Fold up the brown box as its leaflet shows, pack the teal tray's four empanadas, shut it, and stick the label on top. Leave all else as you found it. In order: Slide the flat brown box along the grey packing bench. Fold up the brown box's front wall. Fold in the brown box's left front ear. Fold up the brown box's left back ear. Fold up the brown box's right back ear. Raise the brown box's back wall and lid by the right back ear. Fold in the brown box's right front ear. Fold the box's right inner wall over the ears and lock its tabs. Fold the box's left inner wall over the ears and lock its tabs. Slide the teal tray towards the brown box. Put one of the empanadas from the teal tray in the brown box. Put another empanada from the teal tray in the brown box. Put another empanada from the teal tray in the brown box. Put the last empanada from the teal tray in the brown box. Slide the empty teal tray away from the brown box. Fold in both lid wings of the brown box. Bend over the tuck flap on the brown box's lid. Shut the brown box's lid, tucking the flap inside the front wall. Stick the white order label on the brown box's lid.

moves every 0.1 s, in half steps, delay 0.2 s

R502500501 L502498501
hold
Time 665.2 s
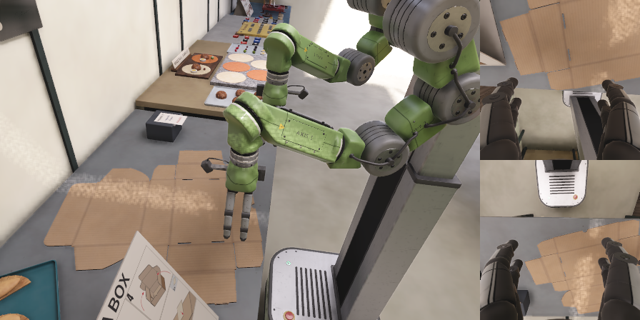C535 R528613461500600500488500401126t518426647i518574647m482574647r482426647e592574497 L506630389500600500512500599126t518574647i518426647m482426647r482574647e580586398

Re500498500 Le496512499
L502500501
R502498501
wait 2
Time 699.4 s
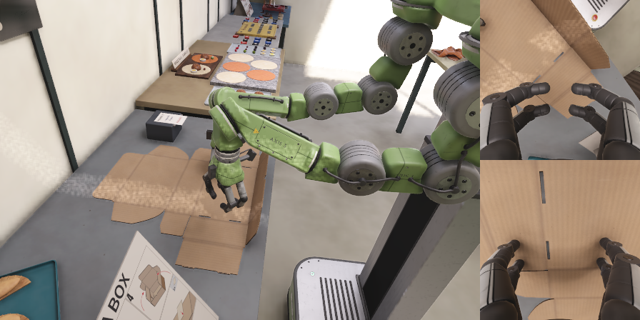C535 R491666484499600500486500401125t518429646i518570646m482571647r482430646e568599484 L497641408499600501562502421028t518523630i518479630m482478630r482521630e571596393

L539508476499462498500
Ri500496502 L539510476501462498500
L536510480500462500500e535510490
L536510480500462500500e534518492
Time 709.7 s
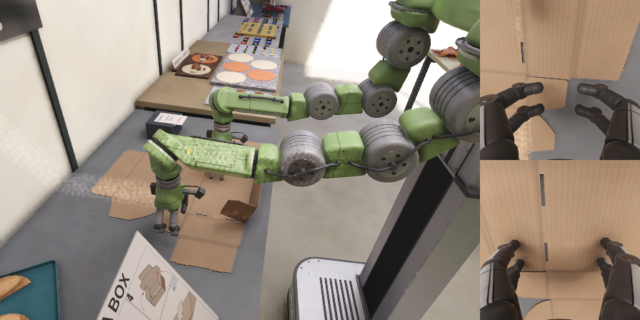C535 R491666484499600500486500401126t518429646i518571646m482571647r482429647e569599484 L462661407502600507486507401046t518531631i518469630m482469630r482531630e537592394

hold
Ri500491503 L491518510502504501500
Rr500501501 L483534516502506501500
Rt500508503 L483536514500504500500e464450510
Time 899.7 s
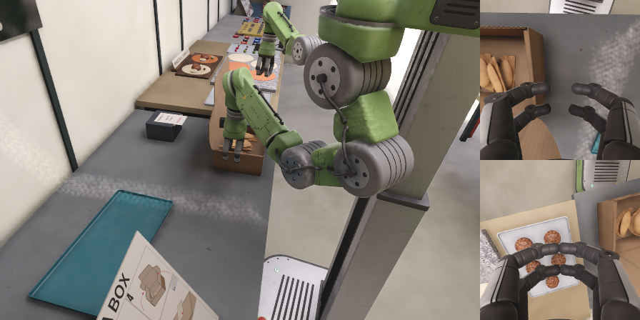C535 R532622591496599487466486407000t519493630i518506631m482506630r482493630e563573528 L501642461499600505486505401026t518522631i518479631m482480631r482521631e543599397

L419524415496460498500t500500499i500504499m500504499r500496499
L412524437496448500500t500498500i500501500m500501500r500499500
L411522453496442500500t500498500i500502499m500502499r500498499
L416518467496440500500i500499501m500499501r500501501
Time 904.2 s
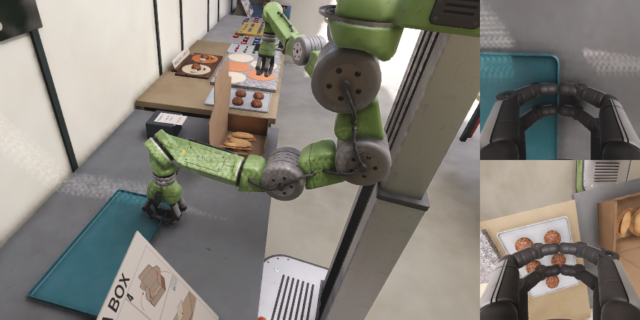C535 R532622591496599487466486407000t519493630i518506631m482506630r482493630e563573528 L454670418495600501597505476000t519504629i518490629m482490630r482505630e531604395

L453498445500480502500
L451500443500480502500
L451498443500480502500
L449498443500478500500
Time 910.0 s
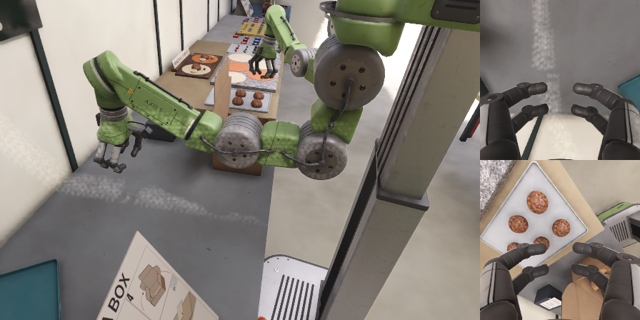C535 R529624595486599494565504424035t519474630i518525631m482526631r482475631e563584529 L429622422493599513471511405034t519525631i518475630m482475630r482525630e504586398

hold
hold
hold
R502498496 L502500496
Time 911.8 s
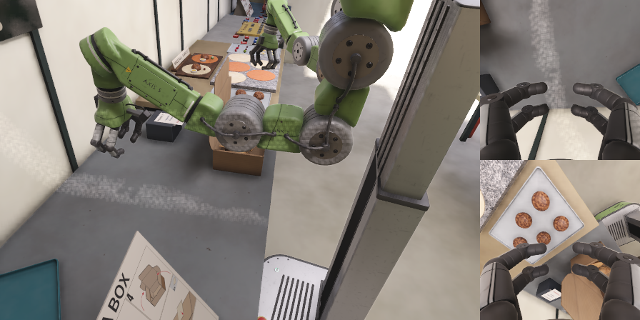C535 R529613595486599494565504424035t519474630i518525631m482526631r482475631e564573529 L429610423494599514466511407034t519525631i518475630m482475630r482525630e504575399

hold
hold
B499498501
B495493503
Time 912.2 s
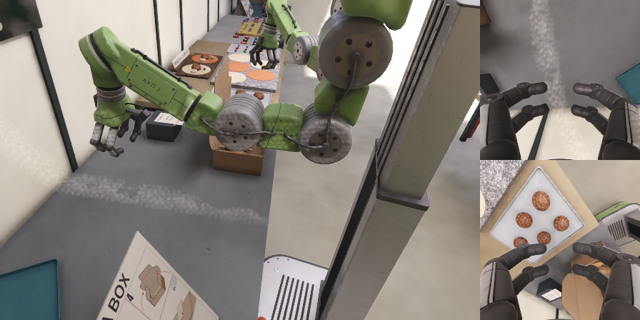C535 R529613595486599494565504424035t519474630i518525631m482526631r482475631e564573529 L429610423494599514466511407034t519525631i518475630m482475630r482525630e504575399

B489485505
B483476508
B477467512
B472459515
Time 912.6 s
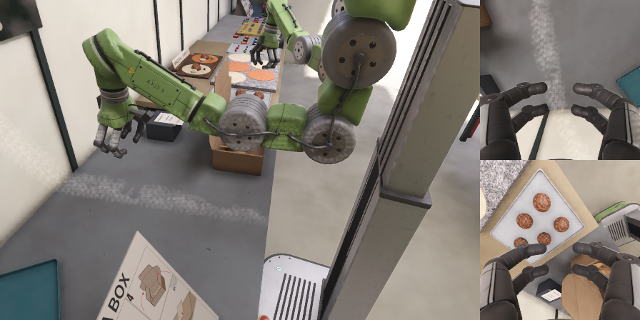C535 R530613596487599494566504425035t519474630i518525631m482526631r482475631e566573531 L431611423494599514467511406034t519525631i518475630m482475630r482525630e507575400

B468452517
B464447518
B462444520
B461442521
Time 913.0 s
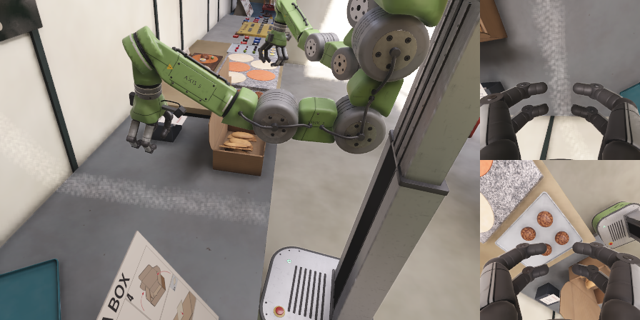C535 R541613607487599493569504428035t519474630i518525631m482526631r482475631e577573541 L450610430493599513471511405034t519525631i518475630m482475630r482525630e523575408

B460441521
B460441521
B461443521
B464446520
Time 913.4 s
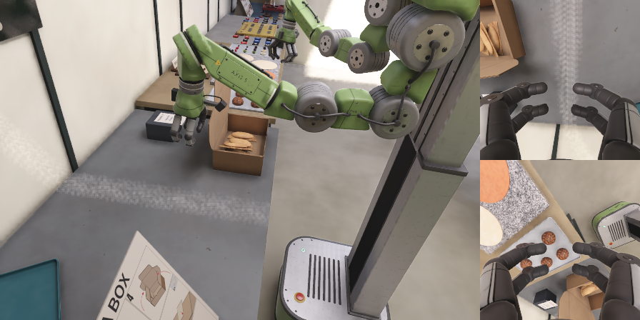C535 R553613622487599492573504432035t519474630i518525631m482526631r482475631e593573558 L473610440492599513477511403034t519525631i518475630m482475630r482525630e547575422

B466451518
B470457515
B475464513
B481472510
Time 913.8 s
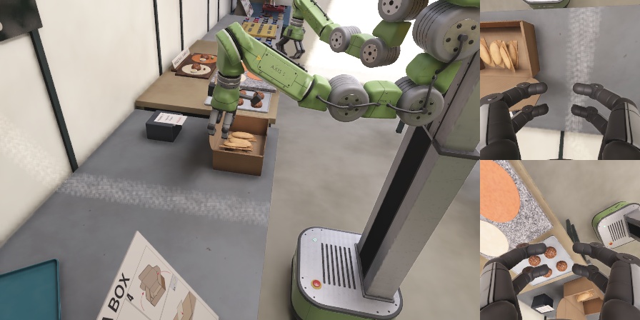C535 R563613635487599491576504436035t519474630i518525631m482526631r482475631e607573575 L492610449491599512481510402034t519525631i518475630m482475630r482525630e569575437

B486480507
B492489504
hold
hold
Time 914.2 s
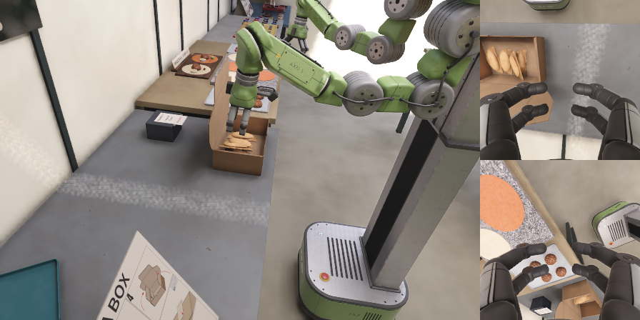C535 R569613643488599491578504438035t519474630i518525631m482526631r482475631e615573585 L504610455491599512484510402034t519525631i518475630m482475630r482525630e581575445

hold
hold
hold
hold
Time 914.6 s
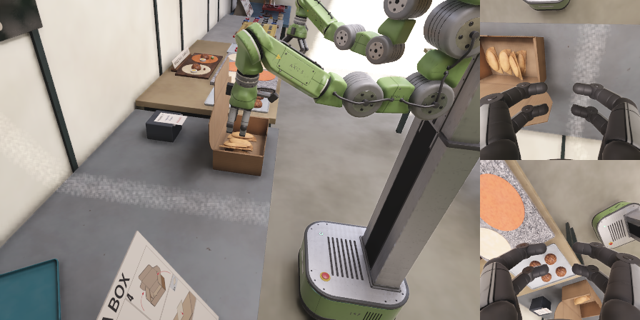C535 R568613643488599491579504438035t519474630i518525631m482526631r482475631e615573585 L503610454491599512485511402034t519525631i518475630m482475630r482525630e582575446

R484496473 L502496501499514502500
R462494440 L498496499497528503500
R442492413e488494451 L496496499497536505500e493502502
R435490400 L498498499497536505500
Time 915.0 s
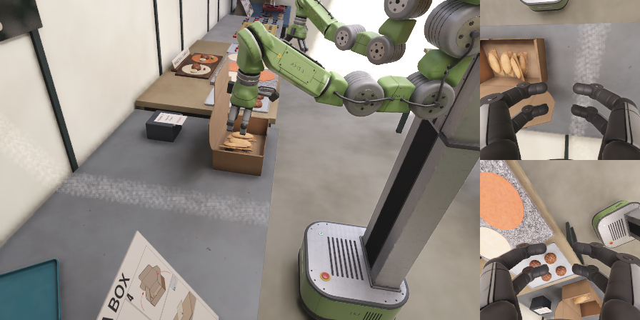C535 R567613640488599491579504438035t519474630i518525631m482526631r482475631e615573584 L504610455491599512478510403034t519525631i518475630m482475630r482525630e582575446

R432488396 L500496500497536505500
R434490396 L501496502497536505500
R434490398 L499492504497536505500
R434492398 L499494504497536503500
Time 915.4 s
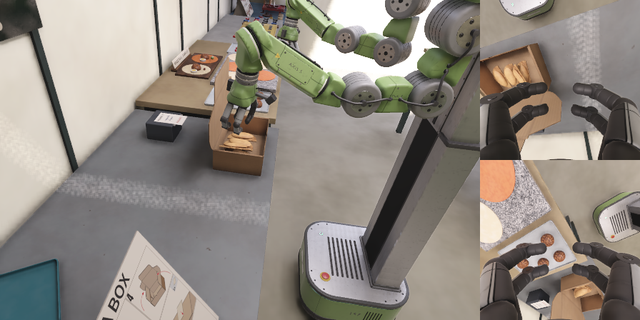C535 R555612623488599492578504438035t519474630i518525631m482526631r482475631e613572574 L503610455491599512457507410034t519525631i518475630m482475630r482525630e581576446

R432492397 L499494504497536503500
R430490395 L499496502497536505500
R432490396 L499496504497536505500
R434490398 L499496502497536505500
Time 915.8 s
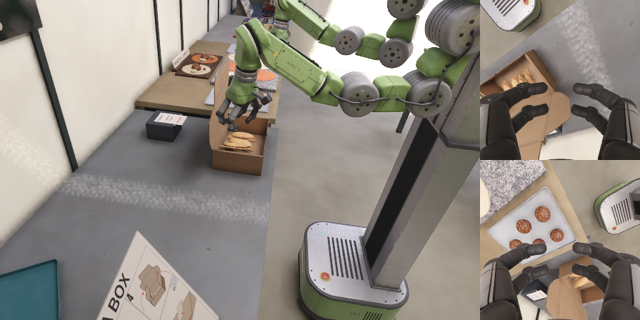C535 R539610599488599492578504438035t519474630i518525631m482526631r482475631e609571565 L503608457491599512432503426034t519525631i518475630m482475630r482525630e580576447

R436490403 L499494502497536505500
R439490408 L499494504497536505500
R450492423 L498494506497536503500
R463494443 L501496504497534503500
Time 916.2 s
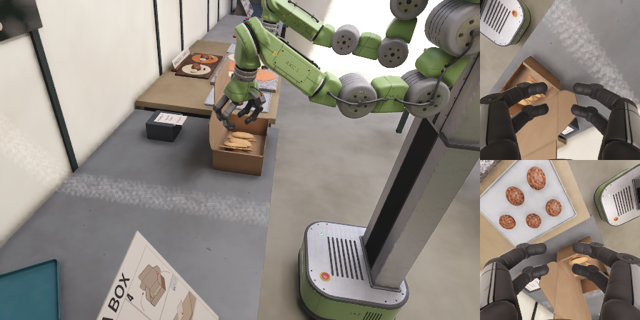C535 R525608579488599492579504438035t519474630i518525631m482526631r482475631e602569559 L502608457491599512416498446034t519525631i518475630m482475630r482525630e579577447

R481496468 L501496502499522504500
R495496488 L504498501499508502500
hold
hold
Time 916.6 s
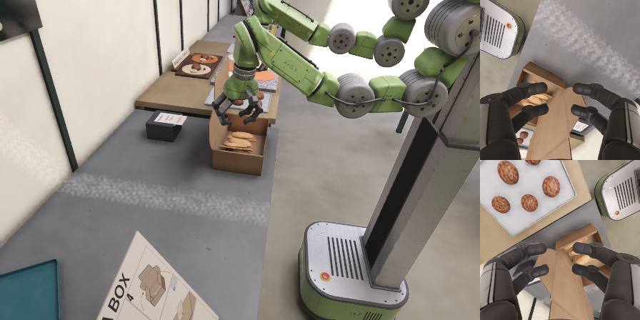C535 R518608569488599492578504438035t519474630i518525631m482526631r482475631e597567555 L501607458491599512407496464034t519525631i518475630m482475630r482525630e578577447

hold
hold
R502500501 L500498500
hold
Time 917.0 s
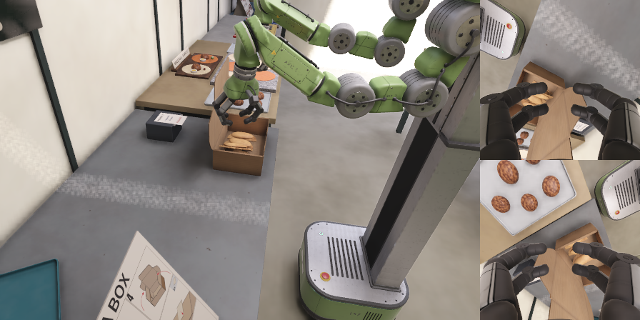C535 R518607569488599491579504438035t519474630i518525631m482526631r482475631e597567555 L502607458491599512407496463034t519525631i518475630m482475630r482525630e578577447

R504500501
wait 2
R502498501
R491496496498492499500 L494496507501508498500
R472494489499480498500 L478492521501520496500
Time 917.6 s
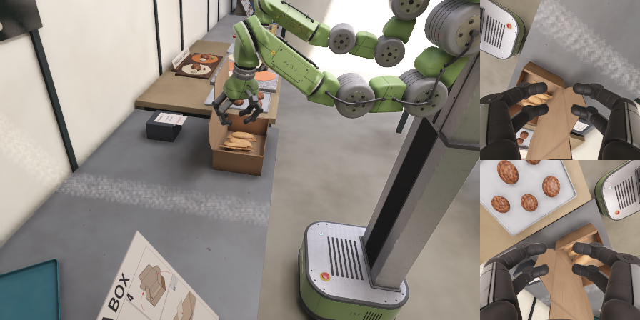C535 R518608569488599491579504438035t519474630i518525631m482526631r482475631e597567555 L501607458491599512407496463034t519525631i518475630m482475630r482525630e578577447

R455490482499470496500t500501500i500498499m500498499r500502499e468490502 L463490532501530496500i500501500r500499500e453460513
R449490481499466496500t500503499i500494498m500494498r500506498e435472504 L458490535499534496500e446454515
R447488480498464493500t500501500i500498499m500498499r500502499 L458488535499536496500e446456517
R450486479497464495500i500501501m500501501r500499501 L459486537501536496500e445456519
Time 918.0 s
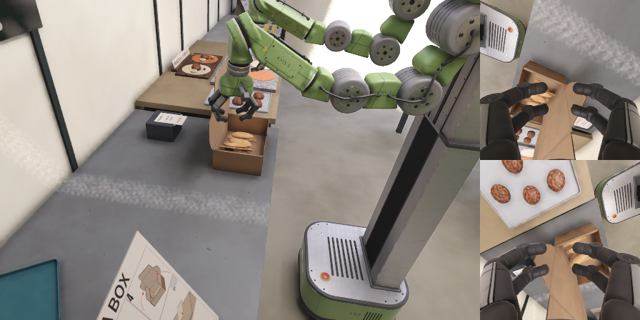C535 R514607567490599489584503446035t519475630i518525631m482526631r482475631e591565556 L499606461494599513404498472034t519525631i518475630m482475630r482525630e572573449

R454490480499466498500i500502501m500502501 L462490536501534496500t500499500
R457498481499466498500r500498501 L464498534501534496500
R465516483499470498500t500501500i500498500m500498500r500502500 L472516528501528498500i500502500m500502500r500498500
R480544489499482498500t500505498i500493497m500493497r500508497 L485544517500518500500t500494497i500509496m500510496r500491496
